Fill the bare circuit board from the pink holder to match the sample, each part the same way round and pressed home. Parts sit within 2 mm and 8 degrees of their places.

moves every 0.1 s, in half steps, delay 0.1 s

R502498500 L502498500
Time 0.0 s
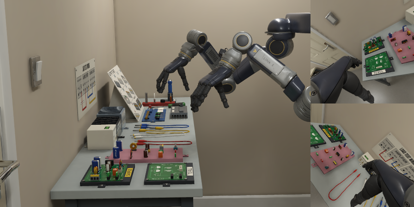C510 R519574792500600500404500471096t515488623i521606624m504606625r487607622l472604602e580574845 L546574682500600500596500529096t515512623i521394624m504394625r487393622l472396602e626571662

hold
Ri501500500r500489501l500498501
Ri502500500m501500500r500458494l502476507
Rm502500500r502437467l506446496
Rm502500500r503451448l507440467
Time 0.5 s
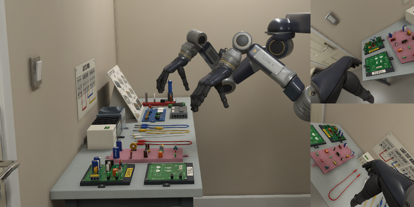C510 R519574792500600500404500471096t515488623i523605624m505606625r487574619l473587608e580574845 L546574682500600500596500529096t515512623i521394624m504394625r487393622l472396602e626571662

Ri501500500l505464455
Rl501491466
Rl500501485
Rr500501495
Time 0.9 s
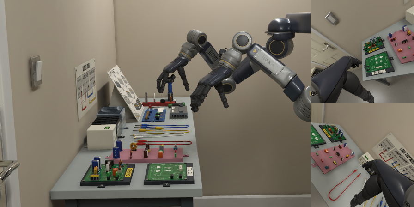C510 R519574792500600500404500471096t515488623i524605624m506606625r490539571l479538563e580574845 L546574682500600500596500529096t515512623i521394624m504394625r487393622l472396602e626571662

B502502499
Rr500500498 B509507497
Rr500500499 B518514493
L498504494 B526521490
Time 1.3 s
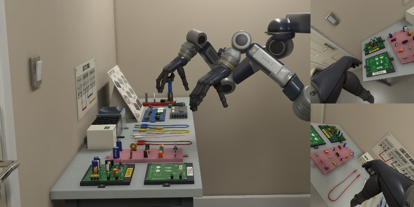C510 R518573791500600499404500472096t515488623i524605624m506606625r490540567l479539560e580574844 L544573681500600500596500528096t515512623i521394624m504394625r487393622l472396602e624571660

B533527488
B540532486
B545535483
B548537482
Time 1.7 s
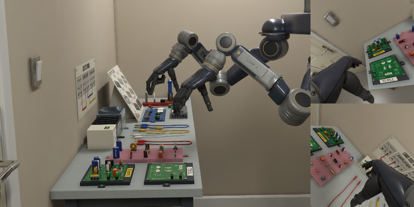C510 R505574778500600500403500476096t515488623i524605624m506606625r490540566l479539560e569574828 L525574667500600500597500524096t515512623i521394624m504394625r487393622l472396602e604571642

B549539482
B550540481
B549539481
B547536483
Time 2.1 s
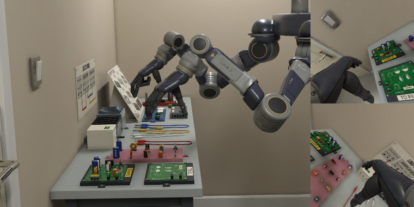C510 R491574766500600500402500481096t515488623i524605624m506606625r490540566l479539560e559574815 L506574655500600500598500519096t515512623i521394624m504394625r487393622l472396602e586571628

B542533485
B537529486
B530524488
R506498504 B523518491
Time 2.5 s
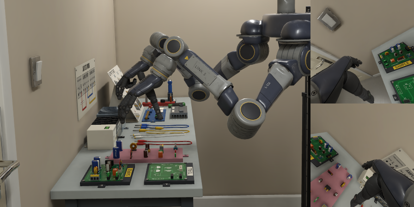C510 R477574755500600500401500486096t515488623i524605624m506606625r490540566l479539560e548574800 L487574643500600500599500514096t515512623i521394624m504394625r487393622l472396602e565571612

B514512495
B506505498
hold
hold
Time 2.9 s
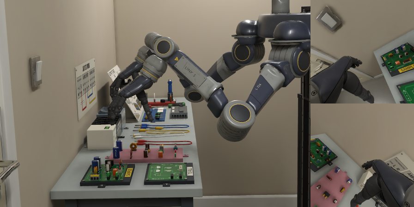C510 R474574752500600500401500487096t515488623i524605624m506606625r490540566l479539560e543574795 L482574640500600500599500513096t515512623i521394624m504394625r487393622l472396602e557571607

hold
hold
hold
hold
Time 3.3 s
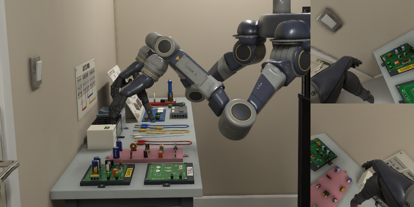C510 R474574753500600500401500487096t515488623i524605624m506606625r490540566l479539560e543574795 L482574641500600500599500513096t515512623i521394624m504394625r487393622l472396602e557571607

hold
hold
hold
hold
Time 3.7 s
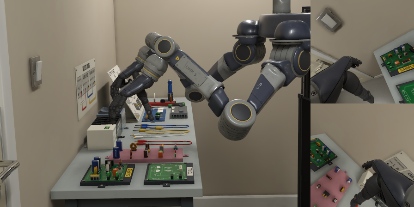C510 R474574753500600500401500487096t515488623i524605624m506606625r490540566l479539560e543574795 L482574641500600500599500513096t515512623i521394624m504394625r487393622l472396602e557571607

Re502482518
Re506462540
Re508452548
Re508446546
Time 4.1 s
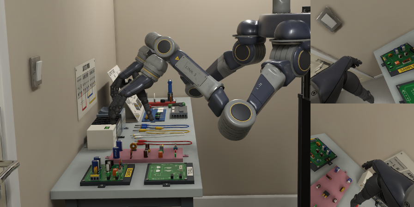C510 R474574753500600500401500487096t515488623i524605624m506606625r490540566l479539560e544568802 L482574641500600500599500513096t515512623i521394624m504394625r487393622l472396602e557571607

Re508444540
Re510440538
Re506458524
hold
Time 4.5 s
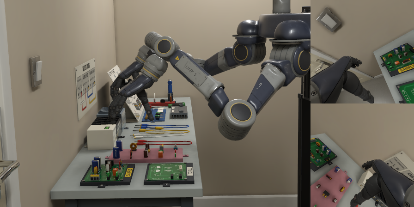C510 R474574753500600500401500487096t515488623i524605624m506606625r490540566l479539560e546558809 L482574641500600500599500513096t515512623i521394624m504394625r487393622l472396602e557571607

hold
hold
R490498502500504500500t500507501i500489501m500493500 L516504486
R476500506500510500500t500512501i500485501m500488500 L530510470
R462504508500518500500t500513501i500487500m500488500 L542514456
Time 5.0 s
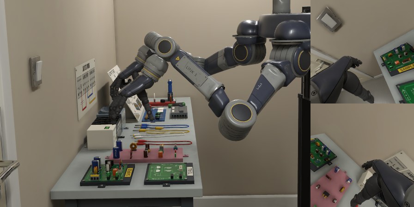C510 R473574753500600500401500489096t515490624i524602625m506604625r490540566l479539560e546556810 L483574640500600500599500513096t515512623i521394624m504394625r487393622l472396602e558572606

R454514508500520502500t500512500i500489500m500488500 L552518446
R464548506500516502500t500513500i500488500m500488500e490514484 L558522438
R478582504500510500500t500512500i500488500m500488500e506534490 L564524432
R490596504t500512500i500488500m500488500e516546492 L566524432
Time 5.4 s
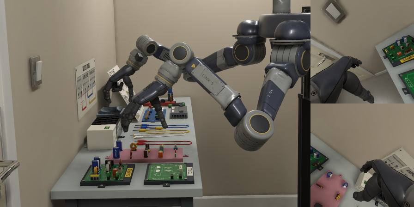C510 R464579755500600500400500502064t515507624i524584626m506588625r490540566l479539560e542556807 L493579628500600500599500513096t515512623i521394624m504394625r487393622l472396602e570579602

R498596502500502502500t500510500i500495500m500488500e520550492 L566524432
R500586502t500508500i500496500m500495500e518544492 L566524430
R500576500t500502500i500498500m500496500e516538490 L566524430
R502562500t500499500i500499500m500499500e512530490 L566524432
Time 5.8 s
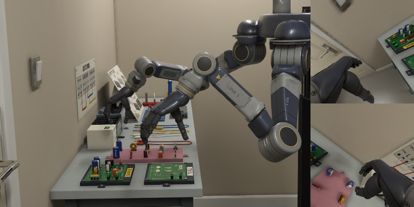C510 R462602755500600500400500504038t515521624i524573625m506574625r490540566l479539560e547569805 L510585611500600500599500513096t515512623i521394624m504394625r487393622l472396602e592589602

R504548500t501512498i499493499m500492498r500501499l500501498e510522492 L564522432
R502534500t500502500i500499500m500499500r500501500l500501499e506516494 L560522436
R502524500t501513497i500494498m500494498r500500499l500500499e502510494 L556520442
R502512500t499496501i501503501m500503501r500500501l500500501 L548518452
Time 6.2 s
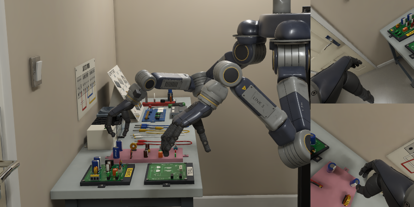C510 R462612755500600500400500504027t516527624i523568625m506569624r490541565l478539559e549572804 L522590598500600500599500513096t515512623i521394624m504394625r487393622l472396602e602593605

Ri500503501 L540514458
L532510466
Rt500497500 L524508476
L514504488
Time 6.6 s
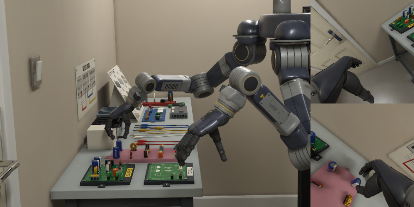C510 R462614755500600500400500504033t515523625i523571626m506571625r490540566l478539560e550573803 L532593587500600500599500513096t515512623i521394624m504394625r487393622l472396602e609596608

hold
R502500502
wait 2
R502498500
hold
R502496500 L504498502
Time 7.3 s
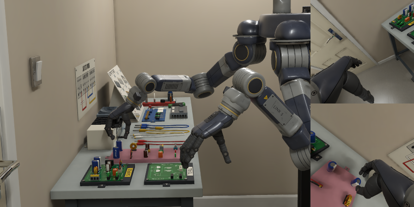C510 R462614755500600500400500504034t515522624i523571626m506572625r490540566l478539560e550573804 L533594586500600500599500513096t515512623i521394624m504394625r487393622l472396602e609596608

hold
hold
hold
R502504502502502500500
R502510502
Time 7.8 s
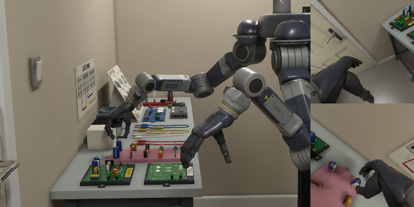C510 R462613755500600500400500504034t515522624i523571626m506572625r490540566l478539560e550573804 L533594586500600500599500513096t515512623i521394624m504394625r487393622l472396602e609596609

R502516502
R502520502
R502520500 L502498500
R502516500
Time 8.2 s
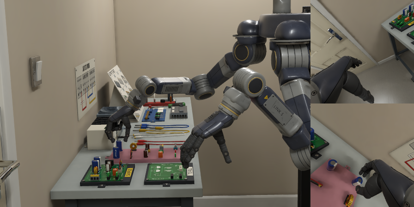C510 R462618755500600500400500505034t515522624i523571626m506572625r490540566l478539560e550575803 L533594586500600500599500513096t515512623i521394624m504394625r487393622l472396602e609596608

R502514500
R502510502
R502504502
hold
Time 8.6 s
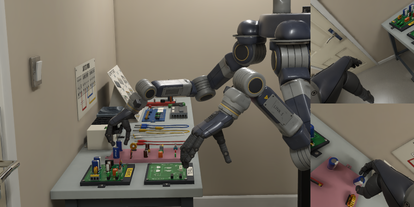C510 R462620755500600501400500505034t515522624i523571626m506572625r490540566l478539560e551576802 L533594586500600500599500513096t515512623i521394624m504394625r487393622l472396602e609596608

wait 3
R502500500t500505500i500494500m500495500
R502500498
Rt500505500i500493500m500495500
Rt500504500i500494500m500495500
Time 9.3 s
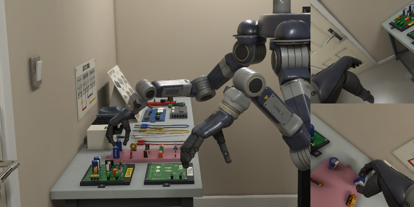C510 R462621755500600501400500505025t515527624i523566626m506567625r490540566l478539560e551576802 L533594586500600500599500513096t515512623i521394624m504394625r487393622l472396602e609596608

Rt500504500i500494500m500495500
Rt500499500i500499499m500495500
Rt500501500i500497499m500499500
Rt501507499i499495499m500498499r500500499l501500499
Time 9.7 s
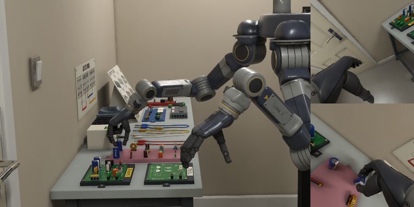C510 R462620755500600501400500505021t515527625i524562626m506562626r490540566l478539560e551576802 L533594586500600500599500513096t515512623i521394624m504394625r487393622l472396602e609596608

Rt501512497i499493499m500497498r500500497l501500497
hold
R502496502t501511497i499493498m500495498r500500497l501500497
R502494502i499492497r500500497
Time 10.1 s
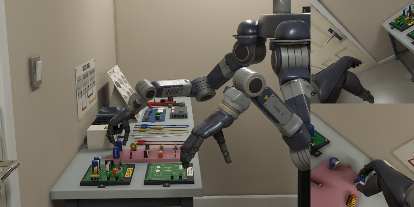C510 R462621755500600501400500505018t515529624i524562626m506563625r490540564l479539557e551576802 L533594586500600500599500513096t515512623i521394624m504394625r487393622l472396602e609596608

R502488502r500500497l500500498
R502484500t501511497r500500497l500500498
R502484500m500495498r500500497l500500498
R502482500t502512497l500501498
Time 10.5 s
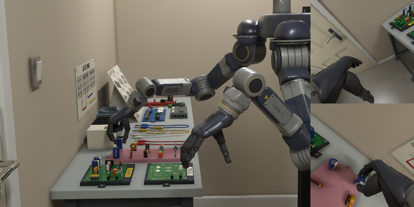C510 R462618755500600500400500505018t514529624i524561626m506562625r490540560l479540554e551575802 L533594586500600500599500513096t515512623i521394624m504394625r487393622l472396602e609596608

R500484500r500501497l500501498
R500486500t502513497l500501498
Rm500494498e496490504
Rr499501499l500501499
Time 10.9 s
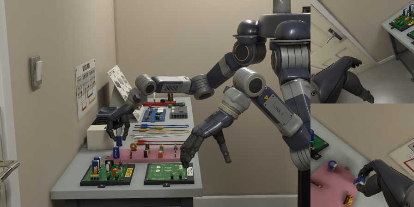C510 R462615755500600501400500505018t514529624i524561626m506562625r491541557l479541552e550574803 L533594586500600500599500513096t515512623i521394624m504394625r487393622l472396602e609596608

Ri498492498
hold
Rt503514497r500502499
hold
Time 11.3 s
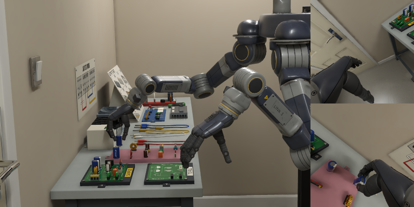C510 R462615755500600500400500505018t514529624i524561626m507562625r490542556l478542551e550573803 L533594586500600500599500513096t515512623i521394624m504394625r487393622l472396602e609596609

Rt503514496
Rt502514496
R502496500
R506482496
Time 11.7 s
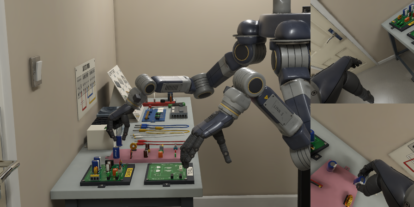C510 R462615755500600501400500505018t515529625i524561626m507562625r490543556l478542551e550573803 L533594586500600500599500513096t515512623i521394624m504394625r487393622l472396602e609596609

R510470488
R518470468500502500500
R528474446
R538482428500502500500e476500478
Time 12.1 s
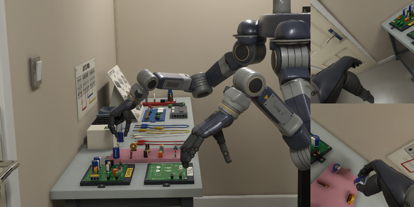C510 R465610750500600500400500506018t515529625i524561626m507562625r490543556l478542551e548572803 L533594586500600500599500513096t515512623i521394624m504394625r487393622l472396602e609596609

R542490416e472502472
R544494412500502500500e470504462
R546498412e470506456
R548500410498502498500e468506450
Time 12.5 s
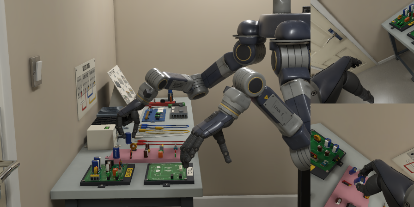C510 R474608731500600500400500507018t515529625i524561626m507562625r490543556l478542551e543573796 L533594586500600500599500513096t515512623i521394624m504394625r487393622l472396602e609596608

R548500410e466504444
R546498412500502500500e466502438
R546498412500502500500e468502432
R546500412500502498500e470502428
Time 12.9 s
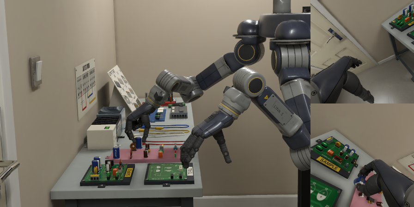C510 R484608711500600500400500509018t515529625i524561626m507562625r490543556l478542551e536574784 L533594586500600500599500513096t515512623i521394624m504394625r487393622l472396602e609596609

R546504414500502498500e474500426
R544506418498502500500e480500428
R538510428
R532518442
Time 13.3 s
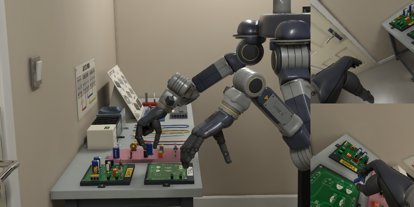C510 R494609692501600499401501510018t515529625i524561626m507562625r490543556l478542551e530574768 L533594586500600500599500513096t515512623i521394624m504394625r487393622l472396602e609596608

R524524456500502500500
R514528476
R508528492
R504522500
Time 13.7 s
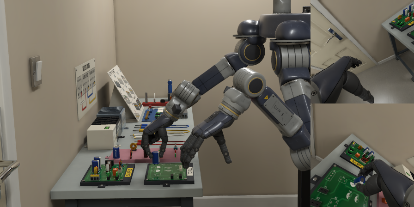C510 R498616683501600500401501511018t515529625i524561626m507562625r490543556l478542551e531577758 L533594586500600500599500513096t515512623i521394624m504394625r487393622l472396602e609596608

R502514502
R502508502
hold
hold
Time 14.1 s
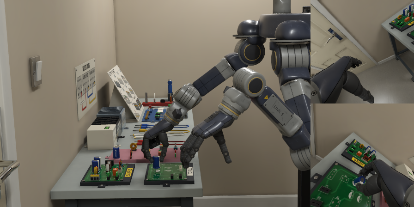C510 R498618683501600500401501511018t515529625i524561626m507562625r490543556l478542551e531578758 L533594586500600500599500513096t515512623i521394624m504394625r487393622l472396602e609596608

R500498502
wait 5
R502500504
hold
hold
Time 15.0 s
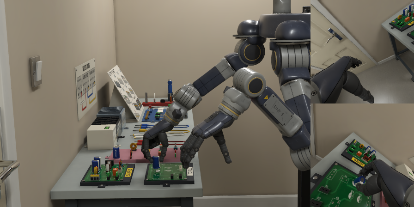C510 R498618683501600499401501511018t515529625i524561626m507562625r490543556l478542551e531578758 L533594586500600500599500513096t515512623i521394624m504394625r487393622l472396602e609596608

R502498502
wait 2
R500500502500498500500
R500500502500496500500e496494506
R500500504
R502502504498498500500
R502504502
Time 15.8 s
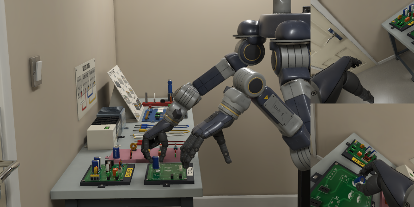C510 R498618683501600499400501509018t515529625i524561626m507562625r490543556l478542551e531577760 L533594586500600500599500513096t515512623i521394624m504394625r487393622l472396602e609596608

R502504502
R502506502
R502506502
R502506502
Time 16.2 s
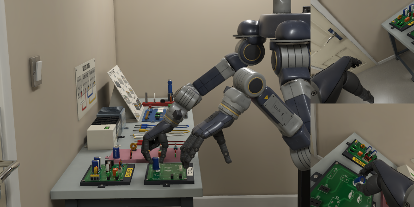C510 R498619683501600499400501509018t515529625i524561626m507562625r490543556l478542551e531578760 L533594586500600500599500513096t515512623i521394624m504394625r487393622l472396602e609596608

hold
hold
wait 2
R502506504t502522493i498488496m499491497r500500501
R502508504t503529488i497484494m499487494
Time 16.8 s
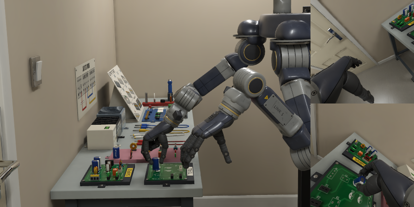C510 R498620683501600499400501509017t515529625i524561626m507562625r490543556l478542551e532578760 L533594586500600500599500513096t515512623i521394624m504394625r487393622l472396602e609596608

R502514504
R502518504t504529488i497483494m499486494
R502520504r500500499
R502520504
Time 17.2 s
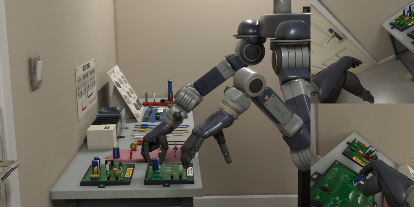C510 R498621683501600498400501509016t515530624i525560626m506561625r490543556l478542551e532579760 L533594586500600500599500513096t515512623i521394624m504394625r487393622l472396602e609596608

R502524506
R502526506t503529489
R502526504
R502524504502500498500
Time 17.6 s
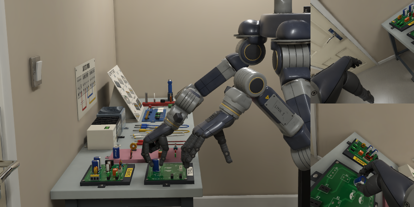C510 R498622683500600498400500508015t516530624i525559626m505560624r490543556l478542551e533579760 L533594586500600500599500513096t515512623i521394624m504394625r487393622l472396602e609596608

R502518506
R502510506
R502504504
R502500504
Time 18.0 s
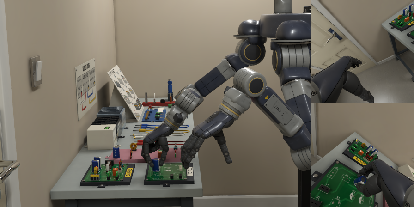C510 R498622683500600498400500508015t516530624i525559626m505560625r490543556l478542551e533579760 L533594586500600500599500513096t515512623i521394624m504394625r487393622l472396602e609596608

R502498504
hold
hold
R502500504
hold
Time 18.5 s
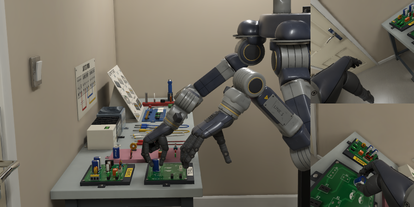C510 R498621683501600499400501508015t516530624i525559626m505561625r490543556l478542551e532579760 L533594586500600500599500513096t515512623i521394624m504394625r487393622l472396602e609596608

hold
Rt501515496i498492497m500493497
R502498504t499500500i500499500m500499500
Rt500499500i500502500m500502500
R502494504t500498500i500503500m500503500
R502482504t500497500i500504500m500504500e492488500
R502470506t500494500i500510499m500507500r500499502l500499501e488484500
